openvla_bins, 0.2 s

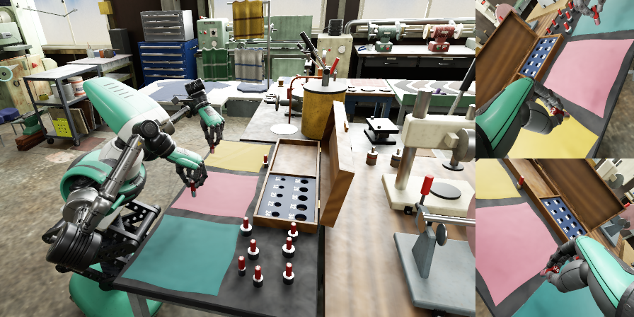R -137 75 913, 4 87 48, 98 -12 14, 5, tips 16 36 124, 23 54 124, 5 57 125, -10 43 56, -22 42 51. L -103 -62 1167, 3 88 47, -65 -34 67, 5, tips 14 -35 124, 24 -53 126, 5 -57 125, -10 -42 56, -22 -42 51. Base. Camera 606, -3 -88 -47

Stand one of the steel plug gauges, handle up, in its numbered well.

128 128 128 128 128 128 0 128 128 128 128 128 128 128 128 128 128 128 128 128 128 128 128 128 128 128 128 128 0 128 128 128 128 128 128 128 128 128 128 128 128 128 128 128 136 128 128
